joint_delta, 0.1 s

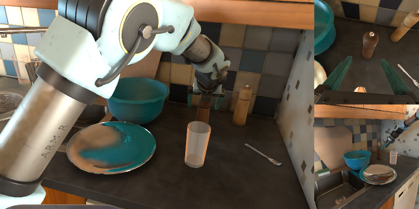R joints 87 32 20 86 17 31 134, 436 -781 158, 47 -40 -79, -64 -77 1, 80. Torso joints 631. Camera -104 -271 504, 77 -46 -44, -49 -87 5

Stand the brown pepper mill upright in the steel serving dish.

R489517493483496498504500
